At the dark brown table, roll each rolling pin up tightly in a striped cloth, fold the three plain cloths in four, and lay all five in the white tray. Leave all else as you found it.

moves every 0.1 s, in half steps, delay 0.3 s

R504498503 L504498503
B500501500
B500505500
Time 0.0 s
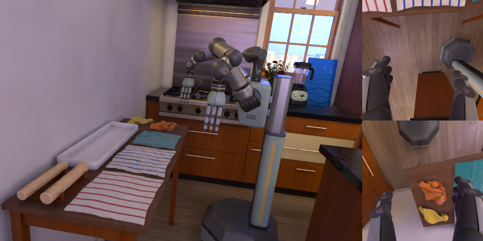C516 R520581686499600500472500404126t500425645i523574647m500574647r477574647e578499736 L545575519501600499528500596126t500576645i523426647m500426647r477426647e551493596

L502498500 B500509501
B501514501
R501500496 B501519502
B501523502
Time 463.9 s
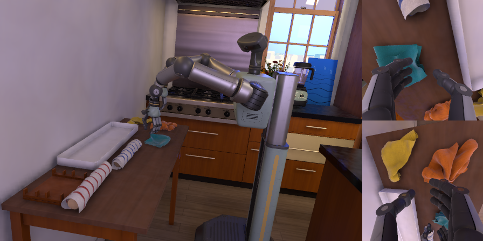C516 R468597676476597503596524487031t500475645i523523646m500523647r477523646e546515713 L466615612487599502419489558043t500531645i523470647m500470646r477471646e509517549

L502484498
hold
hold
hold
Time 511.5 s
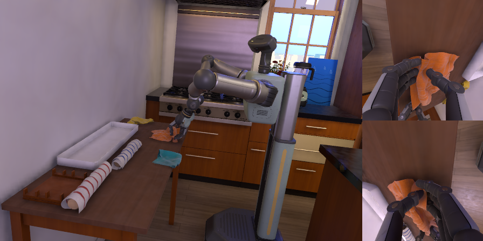C516 R509627658452588494587546481000t500494645i523495644m500509650r477495644e553517720 L503626617462590518409460507020t500519645i523484646m500482646r477481646e532530536

L507472495504502497500
L503464496507502495500
L502462498507500495500
L504476499504500497500
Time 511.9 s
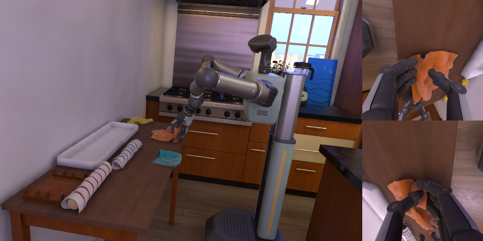C516 R509627658452588494587546481000t500494645i523495644m500509650r477495644e553517720 L505622616463590521408461506022t500521645i523481646m500481646r477481646e534528533

hold
hold
L500498502
hold
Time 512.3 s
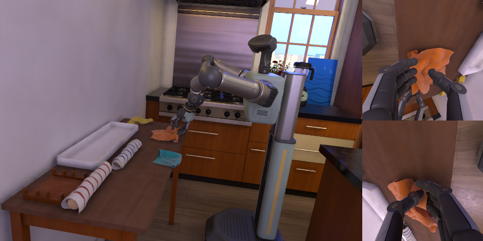C516 R509627658452588494587546481000t500494645i523495644m500509650r477495644e553517720 L505617616466591525407463505022t500521645i523481646m500481646r477481646e536526529

L492496503502500498500
L465490505509502495500
L442486508513502492500
L436488510513502490500e501508494
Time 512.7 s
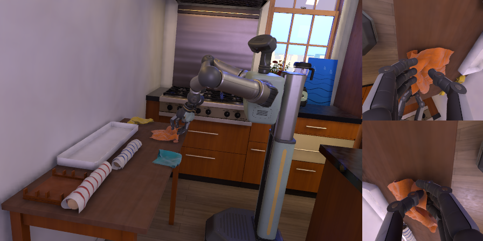C516 R509627658452588494587546481000t500494645i523495644m500509650r477495644e553517720 L504616617466591525407464505022t500521645i523481646m500481646r477481646e536527529

L438492512511502491500
L442494512509502495500
L444500515
L441504516502500500500
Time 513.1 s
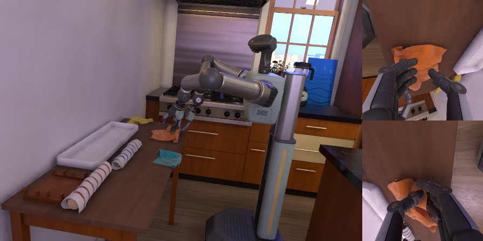C516 R509627658452588494587546481000t500494645i523495644m500509650r477495644e553517720 L491614619473590534405470503022t500521645i523481646m500481646r477481646e536529528

L441510518502500500500
L443518519
L447524517
L460526515
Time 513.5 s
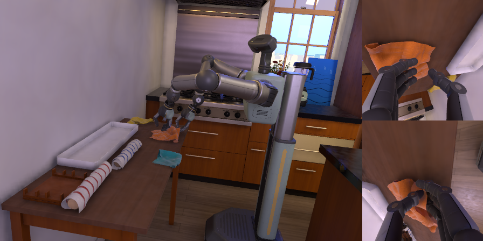C516 R509627658452588494587546481000t500494645i523495644m500509650r477495644e553517720 L478616622474589537404471503022t500521645i523481646m500481646r477481646e533531534

L470526512
L481526508e491510525
L487526504e491512523
L494524503
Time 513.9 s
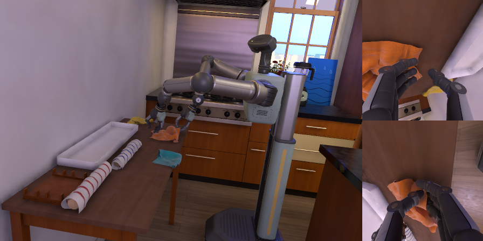C516 R509627658452588494587546481000t500494645i523495644m500509650r477495644e553517720 L468622626474589537404471503022t500521645i523481646m500481646r477481646e529535541

L498522502
L500512500
hold
hold
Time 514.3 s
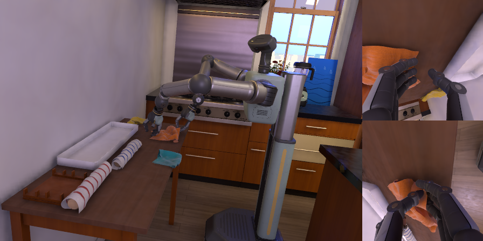C516 R509627658452588494587546481000t500494645i523495644m500509650r477495644e553517720 L465627626474589537404471503022t500521645i523481646m500481646r477481646e528538544

hold
hold
hold
L502498502
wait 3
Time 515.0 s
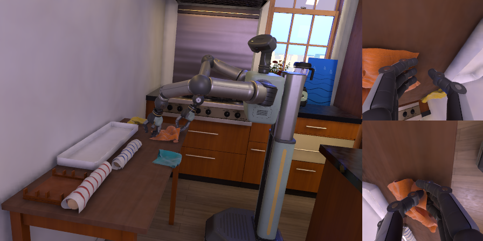C516 R509627658452588494587546481000t500494645i523495644m500509650r477495644e553517720 L465628626474589537404471503022t500521645i523481646m500481646r477481646e528538544

L506504501
L508508499
L508508499
L506504499
R504500501 L502502498
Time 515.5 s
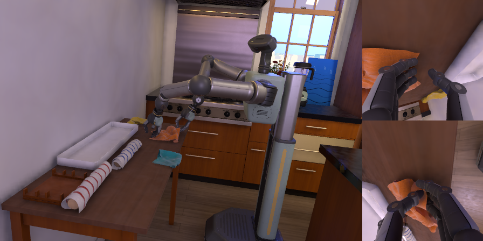C516 R509627658452588494587546481000t500494645i523495644m500509650r477495644e553517720 L466629627474589537404471503022t500521645i523481646m500481646r477481646e528538544

R506502501 L501500496
R508504499 L499500494
R508502499 L497500494i500499501
R508500499 L497500494
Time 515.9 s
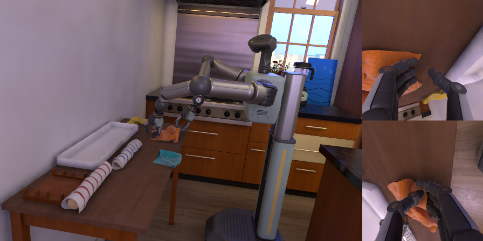C516 R509627658452588494587546481000t500494645i523495644m500509650r477495644e553517720 L466630626474589537404471503022t500521645i523482646m500481646r477481646e528539543

R508500499502500502500 L497500492i500498501
R510502499 L495500491
R512502500502500500500 L495500489
R512500500 L495500489
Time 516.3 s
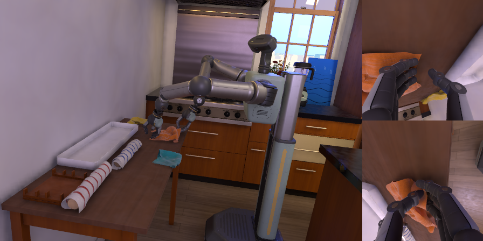C516 R511628658452587495586547481000t500494645i523495644m500509650r477495644e553518719 L465630625474589537404471503022t500521645i523482646m500481646r477481646e528539543

R512500500502500500500 L493500489i500497501
R512500500504500503500 L493500489
R514500500 L493500489
R514500500504500501500 L493500489
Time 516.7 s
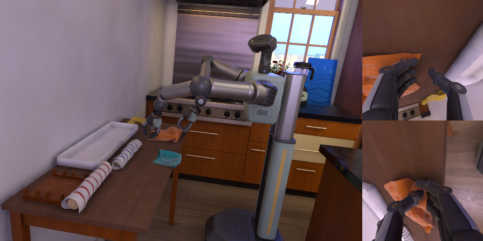C516 R513628658451587496586547482000t500494645i523495644m500509650r477495644e552518718 L464630623474589537404471503022t500521645i523482646m500481646r477481646e529539542

R516500500 L492500487
R516500500504502501500 L492502487500500500500
R516498500504502503500 L492502487i500497502
R516498500504500503500 L490502485
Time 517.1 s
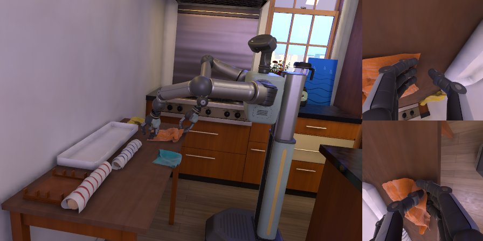C516 R516629658451587498586548483000t500494645i523495644m500509650r477495644e551517716 L462630620474589537404471503022t500521645i523481646m500481646r477481646e529539541

R516500500504500501500e496494481 L490502485
R512500500 L493502489
hold
R502498500 Li500496501
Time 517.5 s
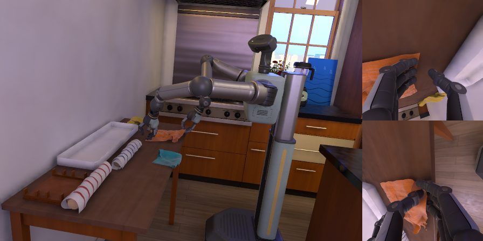C516 R519629658450586501585550484000t500494645i523495644m500509650r477495644e550516712 L460629617474589537404471503022t500521645i523482647m500481646r477481646e529539541

hold
hold
hold
R502500498 Li500496501
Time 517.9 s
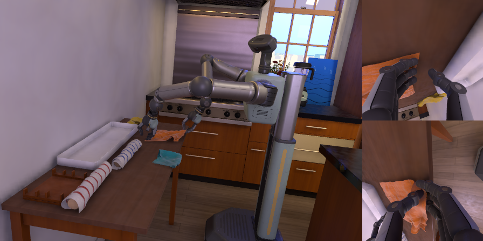C516 R519629658450587501585550484000t500494645i523495644m500509650r477495644e550516711 L459629617474589537404471503022t500521645i523481647m500481646r477481646e529539541

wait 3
R502498498t500508496i500502501m500489495r500502501
Rt500499498i500511502m500498496r500511502
R504496499t500489500i500516502m500508497r500520502
R508496499t500485501i500521502m500511498r500516501
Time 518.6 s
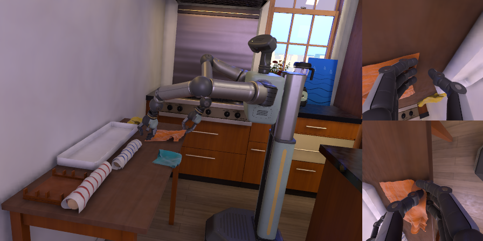C516 R519629658450587501585550484000t500494645i523495644m500509650r477495644e550516711 L459629617474589537404471503022t500521645i523481647m500481646r477481646e529539541

R512494500t500484501i500517501m500512499r500517501
R514494498t500491501m500507500
R516494498498500502500t500496500
R518492498
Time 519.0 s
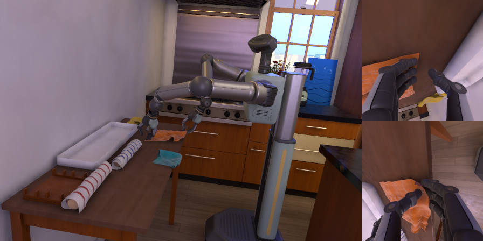C516 R521629657450587501585550484014t500484645i523512646m500516647r477511646e550515710 L459629617474589537404471503022t500521645i523481647m500481646r477481646e529539541

R520486499496500499500
R518482498496500497500
R516478498495500495500
R512474498493498495500
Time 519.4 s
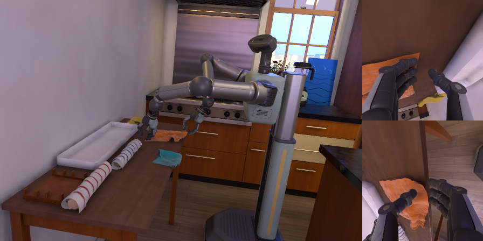C516 R524627657449586500585550483024t500478645i523520647m500520647r477520647e551514711 L459629617474589537404471503022t500521645i523481647m500481646r477481646e529539541

R502470500493498495500
R490468501493500493500
R480464499489500492500
R474462501489498492500e530492546
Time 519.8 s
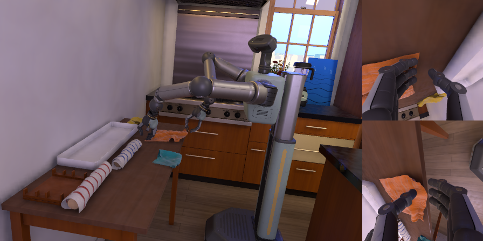C516 R527622656452588495587546482024t500478645i523520647m500520647r477520647e555511717 L459629617474589537404471503022t500521645i523481647m500481646r477481646e529539541

R484476502493498495500e520492529
Re507498509
hold
hold
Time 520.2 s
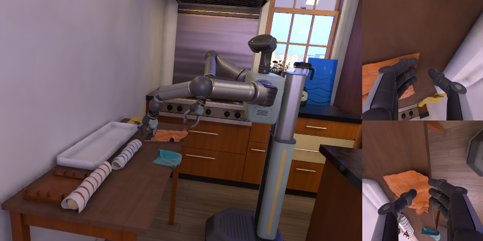C516 R522615656457590489589540479024t500478645i523520647m500520647r477520647e560508726 L459630617474589536404471503022t500521645i523481646m500481646r477481646e529539541

R470494496492498497500
R439490492483498492500
R426490494479498491500
R428492496483496494500
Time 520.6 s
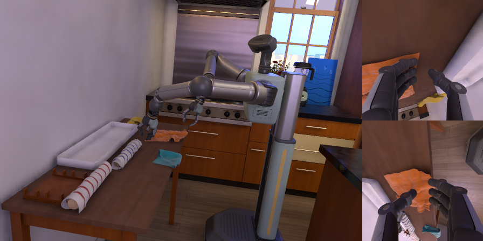C516 R521614656458590488590539479024t500478645i523520647m500520647r477520647e561509728 L459629617474589537404471503022t500521645i523481646m500481646r477481646e529539541

R428494494486498496500
R430498495490498497500e485516490
R430500497
R427504500
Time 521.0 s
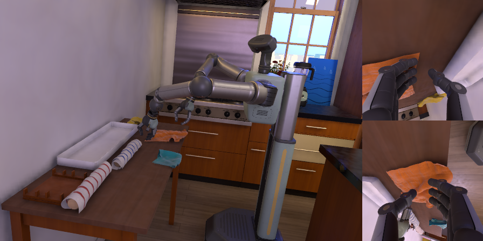C516 R505613655463590475592531476024t500478645i523520647m500520647r477520647e561516733 L459630617474589536404471503022t500521645i523481646m500481646r477481646e529539540

R423510500
R423514502
R425516502
R433520501e473522458
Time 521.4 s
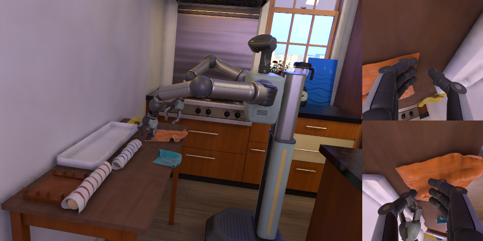C516 R489613654465589472593529476024t500478645i523520647m500520647r477520647e557519727 L459629617474589536404471503022t500521645i523481646m500481646r477481646e529539541

R441522500
R451520502
R462522501
R469524502 Li500496502
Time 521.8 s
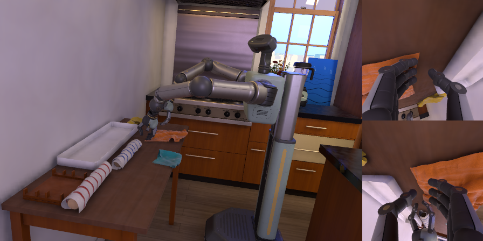C516 R473618654465590472593529476024t500478645i523520647m500520647r477520647e551524719 L459630617474589536404471503022t500521645i523481646m500481646r477481646e529539540

R478528501
R484526500
R492518499
hold
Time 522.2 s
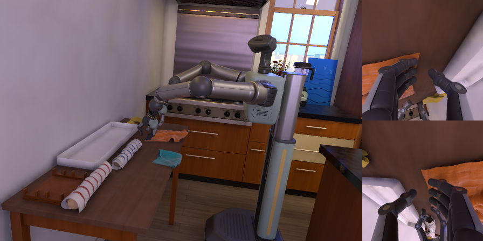C516 R464623655465590472593529476024t500478645i523520647m500520647r477520647e547529714 L459629617474589536404471503022t500521645i523481647m500481646r477481646e529539540

hold
hold
Li500496501
hold
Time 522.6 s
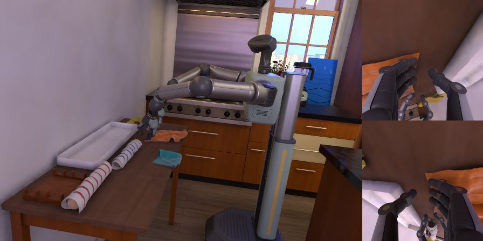C516 R463627654465589472593529476024t500478645i523520647m500520647r477520647e547531713 L459629617474589536404471503022t500521645i523481647m500481646r477481646e529539540

R502500502
R502506502
R502508500
R502506500
R502504500
hold
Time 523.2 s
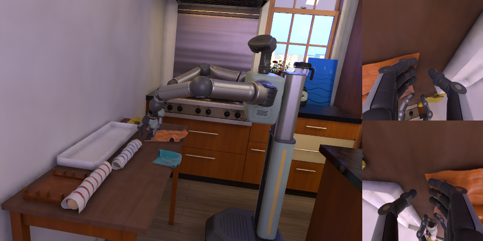C516 R463628655465589472593529476024t500478645i523520646m500520647r477520647e547532713 L459629617474589536404471503022t500521645i523481647m500481646r477481646e529539540

hold
R502502502i500502501
R501502504
R501502508i500502502 L500504502
R500502512 L498504502
R498504514i500503502 L496504501
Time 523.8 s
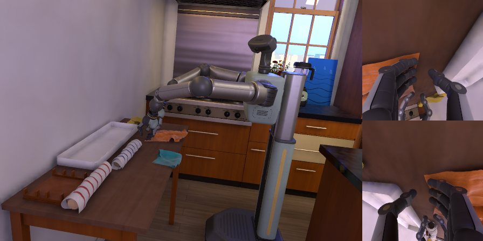C516 R463628655465589472593529476025t500478645i523519646m500520647r477520647e547532713 L459629617474589536404471503022t500521645i523481647m500481646r477481646e529539540

R498504516 L494504501
R498504518i500504501 L494504501i500498502
R497504522 L494504503
R497504524i500505501 L492504503i500499501
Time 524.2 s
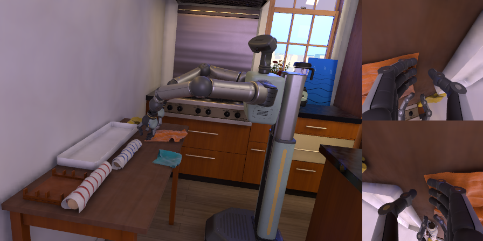C516 R462628657465589472593529476025t500478645i523518646m500520647r477520647e547532714 L458629617474589536404471503022t500521645i523479647m500481646r477481646e529539541

R497504526 L490504503
R496504528 L490504503i500499501
R497504522i500505502 L494504503
hold
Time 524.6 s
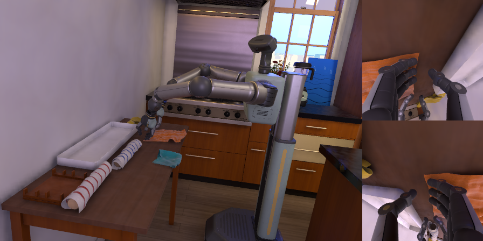C516 R461628661465589472593529476025t500478645i523519646m500520647r477520647e548532716 L456629617474590536404471503022t500521645i523480647m500481646r477481646e528540543

R501504504i500505502
Ri500505502 Li500498501
L500504502
Ri500505502 L500500502
L500490502
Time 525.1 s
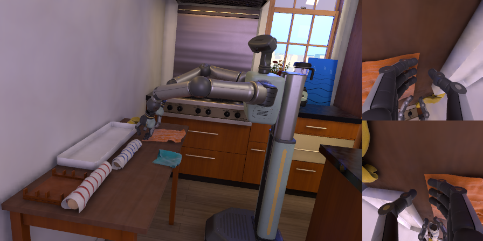C516 R460628664465589472593529476025t500478645i523519646m500520647r477520647e548532717 L455629617474589536404471503022t500521645i523481647m500481646r477481646e528540544

L502484502
Ri500505502 L504480501i500500499
L510482499i500501499
L520484501
L534486503i500501500e506486487
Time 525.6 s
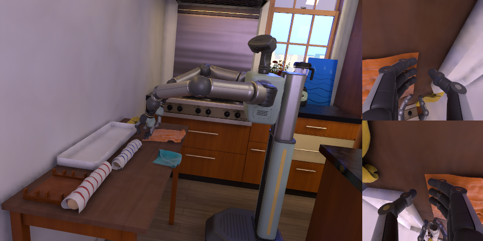C516 R460628664465589472593529476025t500478645i523520647m500520647r477520647e548532717 L455627617474589537404471503022t500521645i523480647m500481646r477481646e528539543

L546486502
L556486501
Ri500505501 L566488501
L568490501
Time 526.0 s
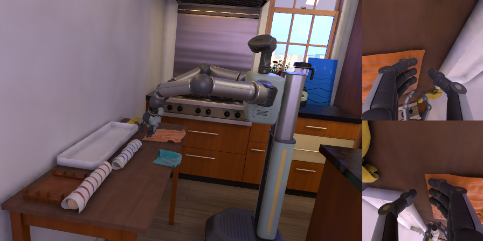C516 R460627664465589472593529476025t500478645i523520647m500520647r477520647e548532717 L462624617474589537404471503022t500521645i523481647m500481646r477481646e530536538

L564494501
L562498502
L562500504
L562502502e511494481
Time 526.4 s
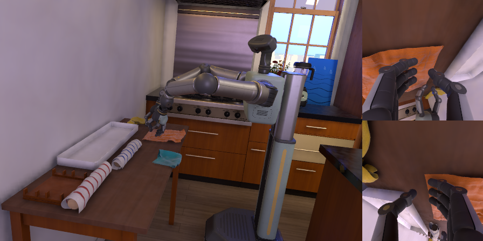C516 R460628664465589472593529476025t500478645i523520646m500520647r477520647e548532717 L476622617474589537404471503022t500521645i523481647m500481646r477481646e534534530

L563504500
L562504502
Ri500506502 L560506504
L550508503
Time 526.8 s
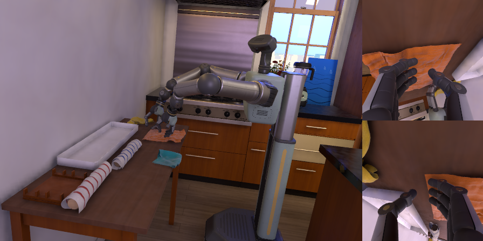C516 R460628664465589472593529476025t500478645i523520646m500520647r477520647e548532717 L489623617474589537404471503022t500521645i523481647m500481646r477481646e537534526

L538510501
L526510501
L518510502
L512512502
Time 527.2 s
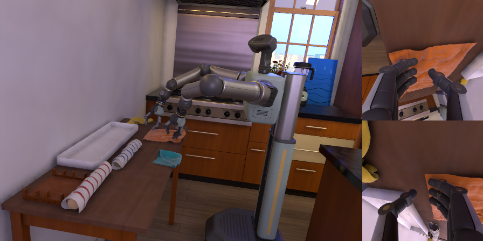C516 R460628664465589472593529476025t500478645i523520646m500520647r477520647e548532717 L500625617474589537404471503022t500521645i523481647m500481646r477481646e538535523

L508514501
Ri500506503 L506510501
hold
hold
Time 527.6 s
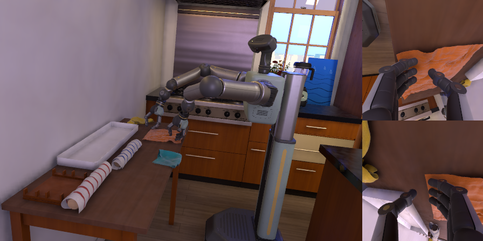C516 R460628664465589472593529476025t500478645i523520646m500520647r477520647e548532717 L503628617474589537404471503022t500521645i523481647m500481646r477481646e538537523

hold
Ri500506502
hold
L500500502
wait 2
Ri500506501
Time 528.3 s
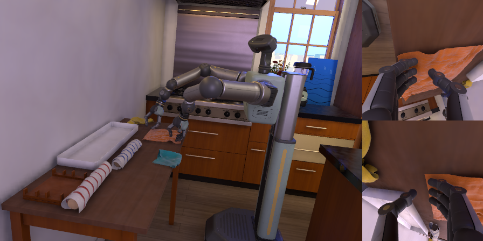C516 R460627664465589472593529476025t500478645i523520647m500520647r477520647e548532717 L503628617474589537404471503022t500521645i523481647m500481646r477481646e538537523

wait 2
L502504502
L502508502
L502508500
L500504500
hold
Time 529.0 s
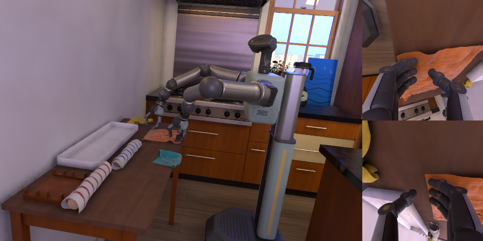C516 R460628664465589472593529476025t500478645i523520646m500520647r477520647e548532717 L503629618474589537404471503022t500521645i523481647m500481646r477481646e537538523

Ri500506502
L502502500
L504502499i500498501
L504502497
R506504503 L507502495i500497501
R508504501 L511500491i500496501
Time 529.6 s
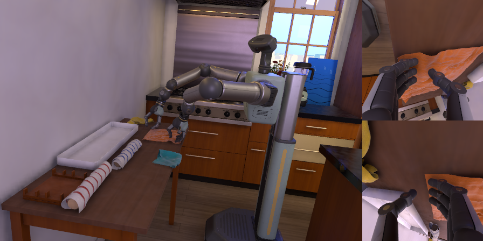C516 R460628664465589472593529476025t500478645i523520646m500520647r477520647e548532717 L503630617474589537404471503022t500521645i523483646m500481646r477481646e537538523

R508504501 L513500490
R508504501 L515500490i500495501
R510504501 L516500488
R510504499 L518500486i500495502
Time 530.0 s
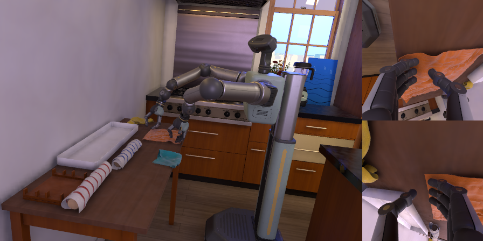C516 R461628664465589472593529476025t500478645i523519646m500520647r477520647e548532717 L504630616474589537404471503022t500521645i523483646m500481646r477481646e539538521

R510504499i500508503 L518502486
L513502490i500495502
Ri500509503
Li500494502
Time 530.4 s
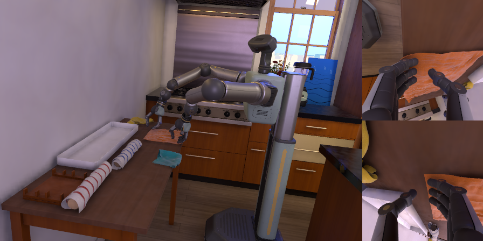C516 R462628664465589472593529476025t500478645i523519646m500520647r477520647e549532718 L507630613474589537404471503022t500521645i523482646m500481646r477481646e541539518

Ri500510502 Li500493502
R504502501
R504496499
R504488499i500510502 Li500492502
R506484499
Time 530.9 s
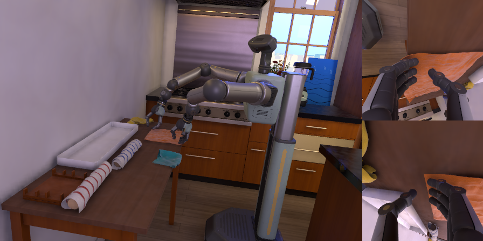C516 R462628664465589472593529476025t500478645i523519647m500520647r477520647e549532718 L508630612474589537404471503022t500521645i523483646m500481646r477481646e541539517

R506482501i500499500
R514482500i500494499 Li500492502
R525484497i500492498
R539486497e512484518
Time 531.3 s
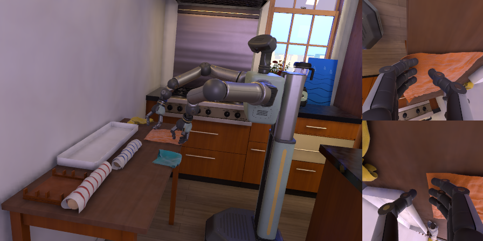C516 R463625664465589472593529476025t500478645i523528649m500520647r477520647e549530719 L508630612474589537404471503022t500521645i523482646m500481646r477481646e541539517

R551486497e517478522 Li500492502e496496503
R561488496
R567490495
R564492492
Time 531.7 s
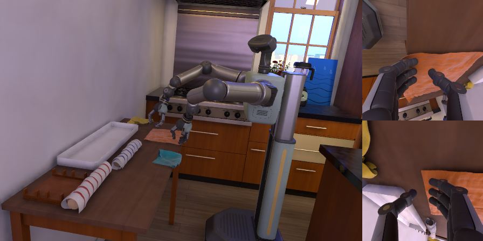C516 R469622663465589472593529476025t500478645i523521647m500520647r477520647e552526724 L508630612474589537404471503022t500521645i523482646m500481646r477481646e541538517

R561496494 L502502500i500491503
R559498496
R559500496
R559504494e512492514
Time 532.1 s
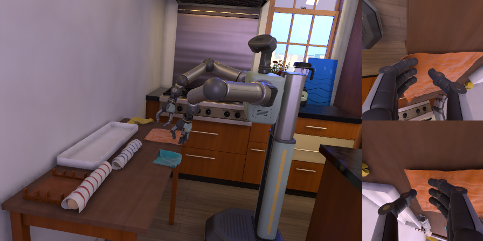C516 R483621662464589472593529476025t500478645i523520647m500520647r477520647e557523731 L508630612474589537404471503022t500521645i523482646m500481646r477481646e541538518

R559506494
R557506496
R553508497
R541508495
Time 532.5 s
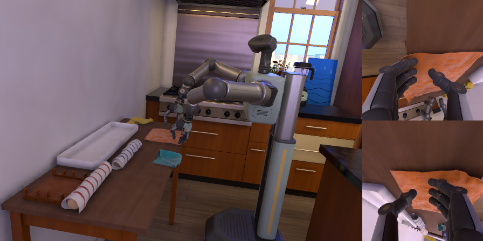C516 R495621661464589472593530476025t500478645i523520647m500520647r477520647e561521735 L508629612474589536404471503022t500521645i523481647m500481646r477481646e541537518

R533510496
R523512497
R514512500
R508512499
